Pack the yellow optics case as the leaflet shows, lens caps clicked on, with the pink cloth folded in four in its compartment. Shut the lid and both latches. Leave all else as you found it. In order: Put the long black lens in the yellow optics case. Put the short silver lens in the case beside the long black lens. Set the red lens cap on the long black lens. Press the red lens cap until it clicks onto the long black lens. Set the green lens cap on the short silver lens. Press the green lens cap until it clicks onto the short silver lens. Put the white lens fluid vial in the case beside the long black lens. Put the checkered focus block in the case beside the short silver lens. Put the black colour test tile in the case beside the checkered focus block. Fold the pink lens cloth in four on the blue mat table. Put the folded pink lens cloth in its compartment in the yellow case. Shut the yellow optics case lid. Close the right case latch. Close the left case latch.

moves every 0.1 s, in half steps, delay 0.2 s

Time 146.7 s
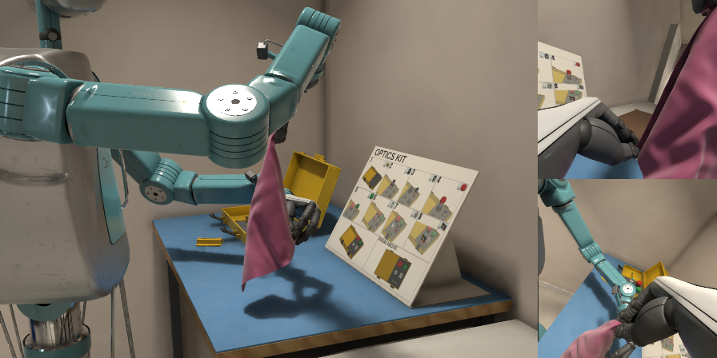C511 R500531526476597498493500600000t513539625i522549625m505546624e485519450 L508584532482547414407521531000t514459625i522452625m506453626e427567603

hold
hold
hold
hold
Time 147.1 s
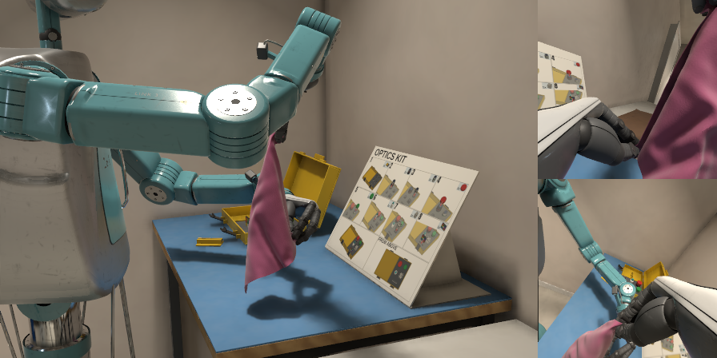C511 R500531526476597498493500600000t513539625i522549625m505546624e485519450 L508584532482547414407521531000t514459625i522452625m506453626e427567603

hold
hold
hold
hold
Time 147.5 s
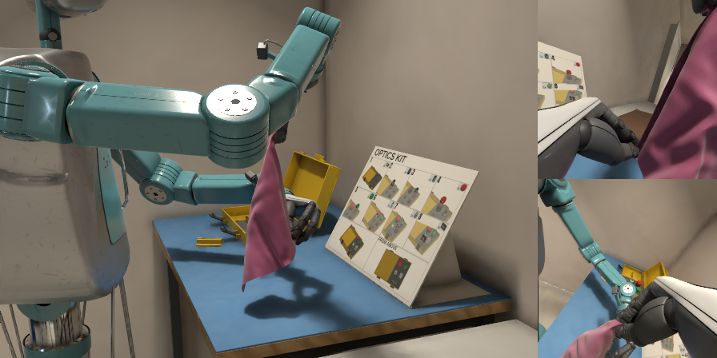C511 R500531526476597498493500600000t513539625i522549625m505546624e485519450 L508584532482547414407521531000t514459625i522452625m506453626e427567603

hold
hold
hold
R498500499501498498500 L503498502503498499500e503492509
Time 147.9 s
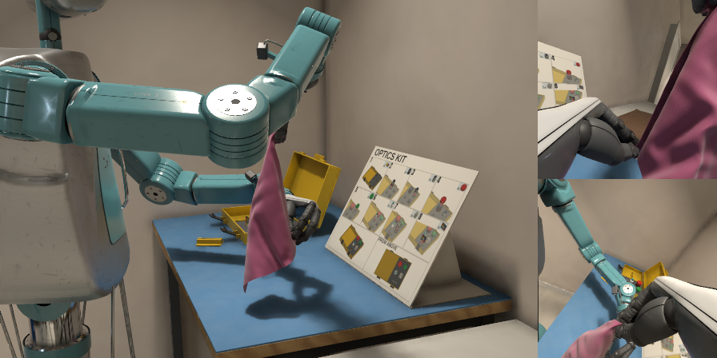C511 R500531526476597498493500600000t513539625i522549625m505546624e485519450 L508584532482547414407521531000t514459625i522452625m506453626e427567603

R497500498501496498500 L507494507504498501500
R496500499501494498500 L510490514506498502500
R494500498501492498500 L512490518507496500500
R492500497502490497500 L515488522510496499500
